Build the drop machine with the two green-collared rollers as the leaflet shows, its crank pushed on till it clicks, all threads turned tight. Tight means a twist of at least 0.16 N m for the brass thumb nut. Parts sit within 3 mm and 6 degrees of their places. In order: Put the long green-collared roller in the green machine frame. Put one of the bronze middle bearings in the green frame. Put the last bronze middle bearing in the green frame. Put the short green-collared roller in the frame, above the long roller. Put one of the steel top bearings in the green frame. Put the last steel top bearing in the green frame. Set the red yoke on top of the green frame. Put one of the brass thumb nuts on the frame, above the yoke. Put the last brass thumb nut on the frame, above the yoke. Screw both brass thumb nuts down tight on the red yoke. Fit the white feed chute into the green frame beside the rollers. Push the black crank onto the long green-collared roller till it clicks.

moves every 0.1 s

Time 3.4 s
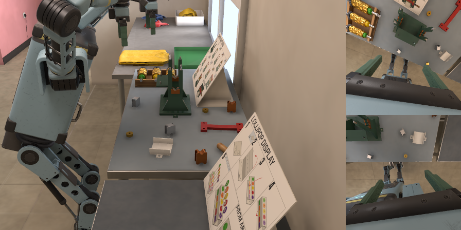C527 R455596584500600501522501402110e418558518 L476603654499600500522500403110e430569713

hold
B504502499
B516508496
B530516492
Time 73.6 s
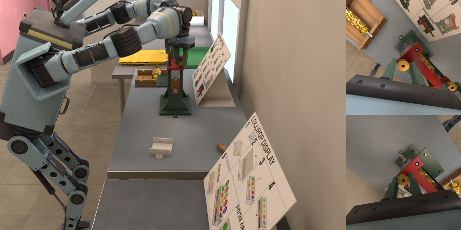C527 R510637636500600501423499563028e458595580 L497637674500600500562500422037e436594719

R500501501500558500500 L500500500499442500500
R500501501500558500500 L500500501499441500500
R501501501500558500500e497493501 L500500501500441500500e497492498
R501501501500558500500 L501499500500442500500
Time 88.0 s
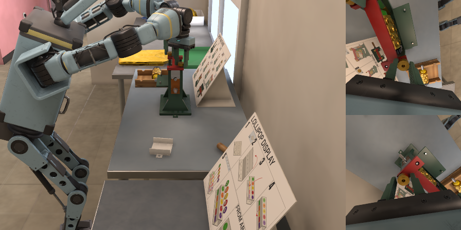C527 R510638636500600501412500548037e458595580 L497637674500600500419500559029e432585716

R501501500500442500500 L501500501501558500500
R501500500501446500500 L501500501501554500500
R500500500500466500500 L501500501500534500500
R500501500500488500500 L501500501500512500500
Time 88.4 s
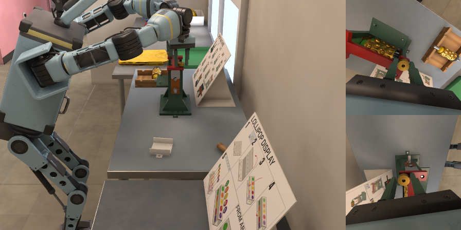C527 R510638636500600501403500477037e459597580 L497637674500600500480500598029e433588718

hold
hold
R501500500500476500500 L501500501501524500500
R501500500500451500500 L501500501501549500500e501504501
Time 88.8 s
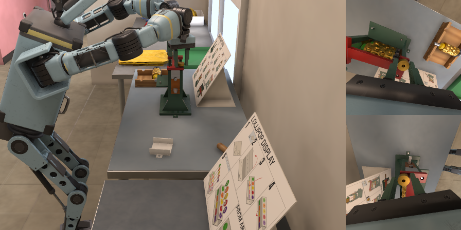C527 R510638636500600501408500461037e459598580 L497637674500600500496500600029e434588718

R500501500500443500500 L501500501500557500500
R500500500500442500500 L501500500501557500500
R500500500500442500500e500500500 L501500500501558499500
R500500501500442500500 L501500500500558499500
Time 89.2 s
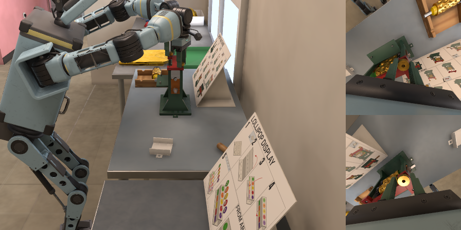C527 R510638636500600501471501404037e459599580 L497637674500600500574500567029e435591719

R500500500500442500500 L501500500500558500500
R500501500500445500500 L501500500501558500500
R500500500500466500500 L501500500500558499500
R500500500500493500485 L501500500500558500500
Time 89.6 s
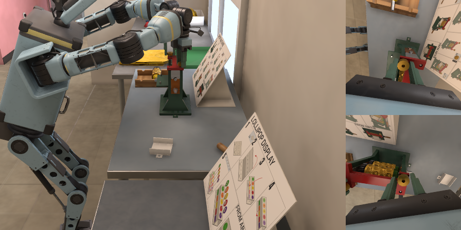C527 R510638636500600501542501409037e460600580 L497637674500600500599500485029e436594720

R500500500500523500500 L501500500500558500500e501502499
R500500500500547500500 L501500500500558500500
R500501500500557500500 L500500500501558500500
R500501500500558500500e499495500 L500500500500558499500
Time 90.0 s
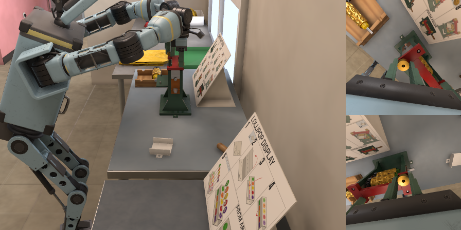C527 R510638636500600501486501401029e460600580 L497637674500600500551500414029e436595720

R500501500500558500500 L500500500500559500500
R500501501500559500490 L500500500501554500500
R501501501500559500500 L500500501500534500500
R501501501500558500500 L500500501500508500510
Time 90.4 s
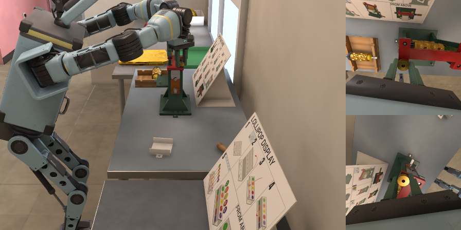C527 R510638636500600501414501449029e459598580 L497637674500600500481500402029e437597720

R501501501500558500500e498494501 L500500501500477500508
R501501501500559500500 L500500501500453500500
R501501501500559500500 L501500500500443500500
R501501501500558500500 L501501499500442500500e498494497
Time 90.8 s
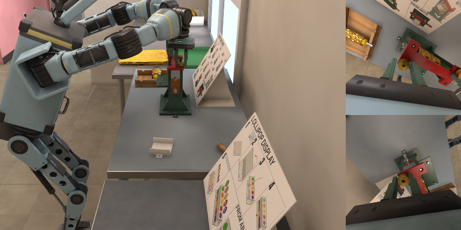C527 R510638636500600501406500534029e458596580 L497637674500600500537500407037e437596720

R501501501500558500500 L501501500500442500500
R501501501500559500500 L500500500499441500500
R502501501500559500500e498493503 L500500500499441500500
R502501501500558500500 L501500501500442500500
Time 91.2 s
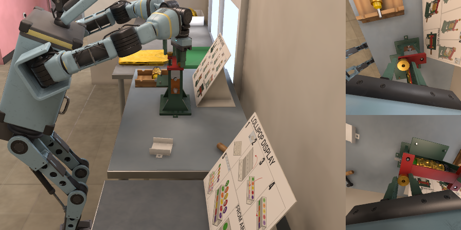C527 R510638636500600500467500595029e457594580 L497637674500600500596500471037e436594720

R502501501500558500500 L501500500500442500500
R502501501500559500500 L501501500499442500500e497492499
R502501500500559500500 L501500500499442499500
R502501500500558500500 L500500500500441500500
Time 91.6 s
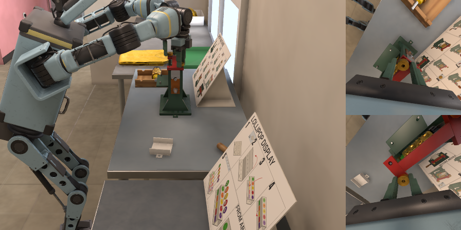C527 R510638636500600501553500585029e457592581 L497637674500600500583500556037e435591719

R502501500500558500500 L500500500500441500500
R502501500500559500500 L501501500500442500500
R502501500500559500500e496491503 L501500500499442500500
R501500500500555500500 L501500500499441500500
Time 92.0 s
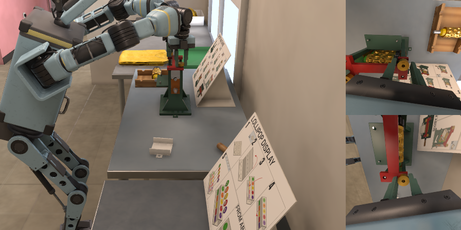C527 R510638636500600501599500512029e455589581 L497637674500600500509500600037e434589718

R501500500500534500500 L500500500500441500500
R501500500500507500510 L501500500500442500500e496491495
R501500500500477500508 L501500500500442500500
R501500500500453500500 L500500500500442500500
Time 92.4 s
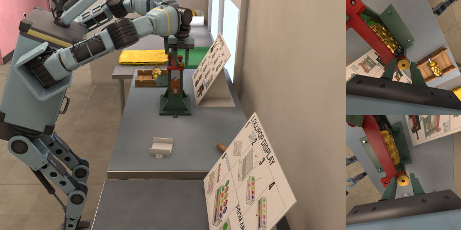C527 R510638636500600501600500498037e455588582 L497637674500600500428500569037e432585716

R500501500500443500500 L500501500500442500500
R500500500500442500500 L500500500499442500500
R500500500500442500500 L500500500499441500500
R500500500500442499500 L500499500500445500500e495491492
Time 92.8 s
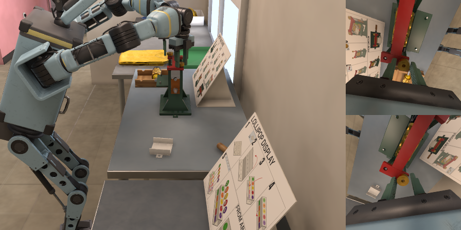C527 R510638636500600501566500575037e457592581 L497638674500600500401500488037e431583714

R500501499500441499500 L500500500500467500500
R500500499500441500500 L500500499500493500485
R500500501500442500500 L500501500500523500500
R500500501500442500500 L500500501500547500500
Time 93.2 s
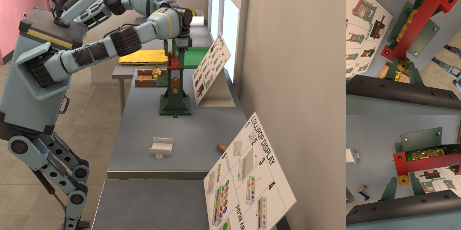C527 R510638636500600501483499599037e458594580 L497637674500600500403500474028e431581713

R500500500500442500500e501502500 L500500501501557500500
R501501500500446500500 L501501501501554500500
R500500500500466500500 L501501500500534500493
R500500500500488500500 L501500500500512500504
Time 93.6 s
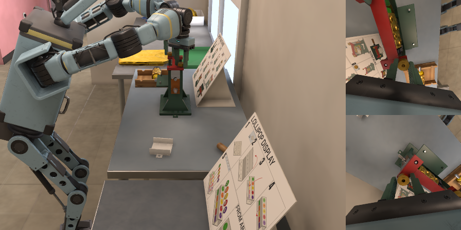C527 R510638636500600501421500562037e458596580 L497637674500600500410500544027e432584715

hold
hold
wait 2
R500501500500475500500 L501501500500524500500
R500501500500451500500 L501501500500548500500
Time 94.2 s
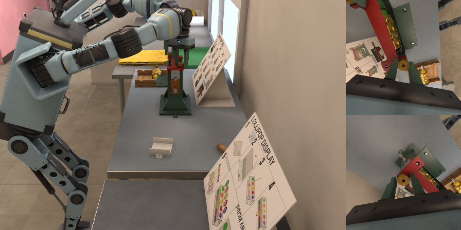C527 R510638636500600501412500548037e458596580 L497637674500600500419500558027e432585716

R501500500500443500500 L501501500500557500500
R501500500500442500500 L501501500500558500500e501504503
R500501500500442500500 L501501500501558500500
R500500500500441500500 L501501500501558500500
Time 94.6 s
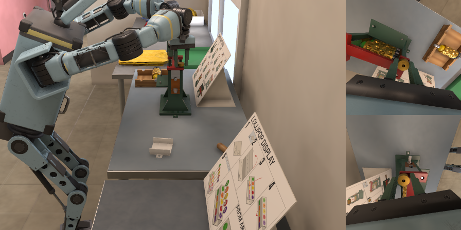C527 R510638636500600501407501463037e459598580 L497637674500600500492500600027e433588717

R501500500500441500500 L501501501500558500500
R501500500500442500500 L501501501500558500500
R500501500500442500500e500500500 L501501500501557500500
R500500500500442500500 L501501500501557500500
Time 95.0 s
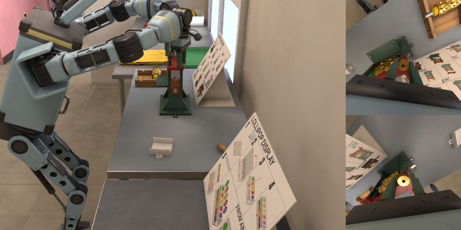C527 R510638636500600501470501405037e459599580 L497638674500600500572500570027e435591719

R500500500500442500500 L501501500500558500500
R501501500500446500500 L501501501500558500500
R501500500500466500500 L501501501500558499500
R500500501500492500485 L501501501500558499500
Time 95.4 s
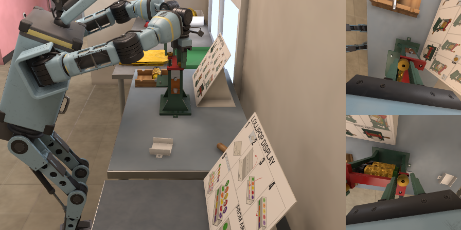C527 R510638636500600501541501409037e460601580 L497638674500600500599500489027e436594720

R500500501499523500500 L501501500501558500500e500502499
R500501500499547500500 L501501500501558500500
R500500500500557500500 L501501501500558500500
R500500500500558500500 L501501501500558500500
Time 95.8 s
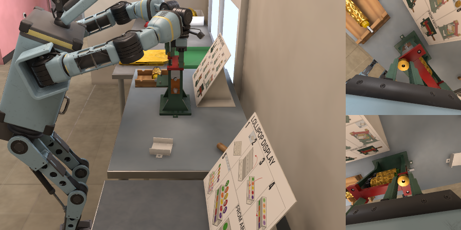C527 R510638636500600501485501401029e460600580 L497638674500600500555500416027e436595720

R500500501500559500500e498494500 L501501501501558499500
R500500501500559500490 L501501501501554499500
R500500501500558500500 L501501501500534500500
R500500501500558500500 L501501501500508500510
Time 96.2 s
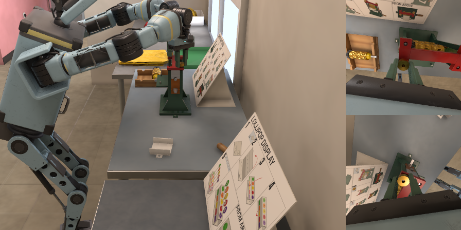C527 R510638636500600501414500449029e459598580 L497638674500600500485500401027e437597720

R501500501500559500500 L501501501500478500500
R501500501500559500500 L501500500500454500500
R501500501500558500500e497492501 L500499499500445500500
R501500501500558500500 L500500500500444500500e498493498
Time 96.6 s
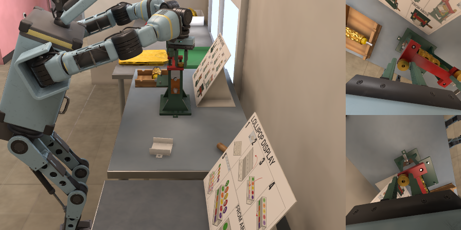C527 R510638636500600501406500535029e458596580 L497638674500600500539500408037e437596720

R501500501500559500500 L500501501500444500500
R502500501500559500500 L500500500499443499500
R502500501500559500500 L500501500499443500500
R502500501500559500500 L501500501500444500500
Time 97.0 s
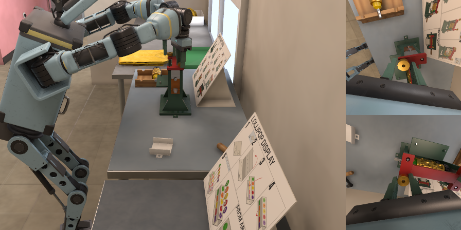C527 R510639636500600501468499595029e457594580 L497638674500600500595500470037e436594720

R502500501500558500500 L501500500500444500500
R502500501500558500500 L501500500499443500500e497491498
R502500500500559499500 L501500500499444500500
R502500500500559499500 L500500500500444500500
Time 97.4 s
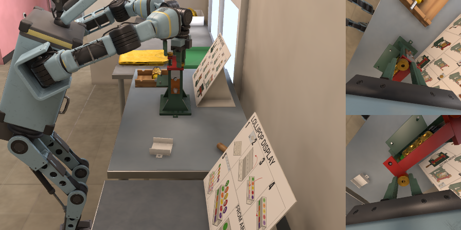C527 R510639636500600501554499584029e457592580 L497638674500600500585500553037e435591719

R502500500500559500500 L500501500500443500500
R502500500500559500500 L500500500500444500500
R501500501500558500500 L500500500500444500500
R501500501500554500500e496490504 L501500500500443500500
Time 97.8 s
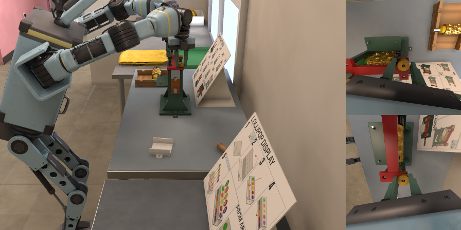C527 R510639636500600501599500513028e456590581 L497638674500600500516500599037e434589718

R501500501500535500500 L501500501500443499500
R501500500500514500490 L500500501500444499500
R501500500500504500490 L500501500499444500500e496491496
R501500499500501500490 L500500499499448500500
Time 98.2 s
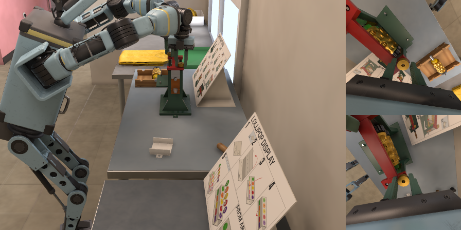C527 R510639636500600501598500482029e455588582 L497638674500600500435500576037e433586717

L500500499500467500500
L500500500500492500485
L501501501500522500500
L501500501500546500500
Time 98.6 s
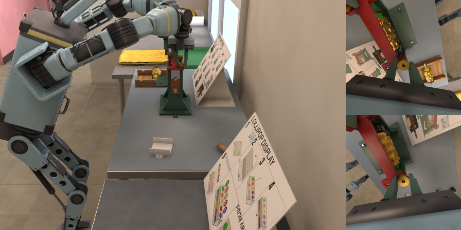C527 R510639636500600501598500482029e455588582 L497638674500600500425500566029e432585716

L500501500501555500500
L500501500501553500500
L500501500500533501500
L500500500500511500490
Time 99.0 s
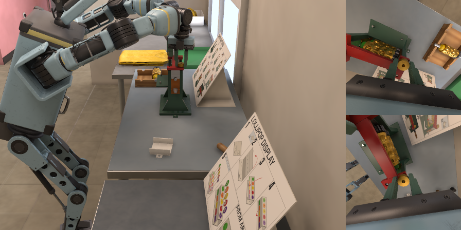C527 R510639636500600501598500482029e455588582 L497638674500600500485500599029e434588718

hold
hold
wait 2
R501500499500504500500
R501500499500507500500
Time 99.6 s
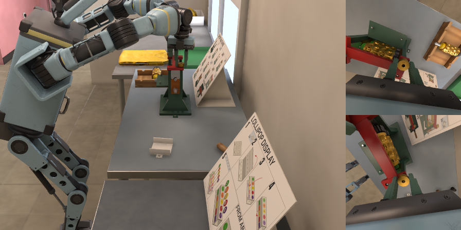C527 R510639636500600501598500480029e455588582 L497638674500600500486500599029e433588718

R501500499500506500500
hold
R501500500
hold
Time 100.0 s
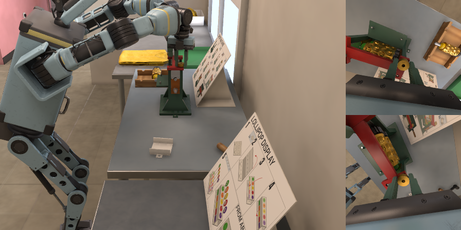C527 R510639636500600501597500476029e455588582 L497638674500600500486500599029e433588718

R501500500500501500510 L500500500500504500500
R501500500500501500508 L500501500500525500500
L500501500501546500500
L501501501501555500500
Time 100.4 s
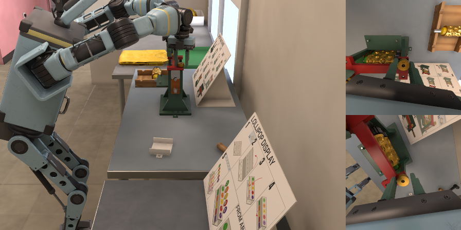C527 R510639636500600501597501475037e455588582 L497638674500600500533500595029e434589719

L501501501501557500500
L501501501501557500500e502504500
L501501501501557500500
L501501501501558500500
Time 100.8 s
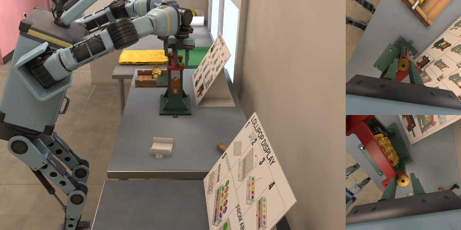C527 R510639636500600501597500475037e455588582 L497638674500600500593500536029e435592719

L501501501501558500500
L501501501501557499500
L501501501501557499500
L501501501501557500500
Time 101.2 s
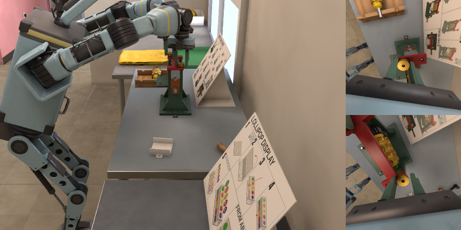C527 R510639636500600501597500475037e455588582 L497638674500600500587500451029e436595720

L501501501500557500500e501502500
L501501501500558500500
L501501501501558500500
L501501501501557500500
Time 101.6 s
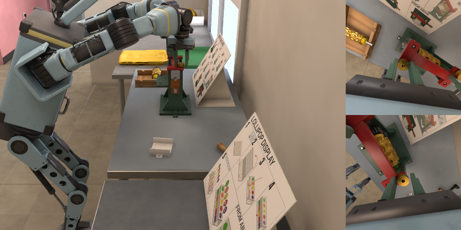C527 R510639636500600501597500475037e455588582 L497638674500600500518500402029e437596720

L501501501500553500500
L501501501500533500500
L501501501501512499500
L500500500500498500500
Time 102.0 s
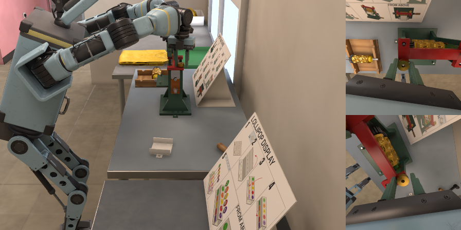C527 R510639636500600501597500475037e455588582 L497638674500600500479500402028e437598720

hold
hold
hold
hold
L500500501500504500500
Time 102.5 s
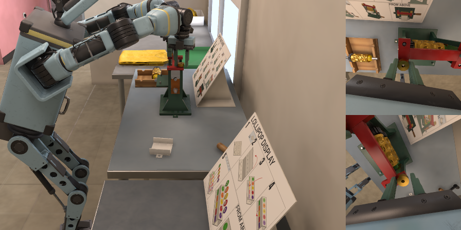C527 R510639636500600501597501475037e455588582 L497638674500600500481500402028e437598720

L500500501500509500500
L500500501500508500500
hold
hold
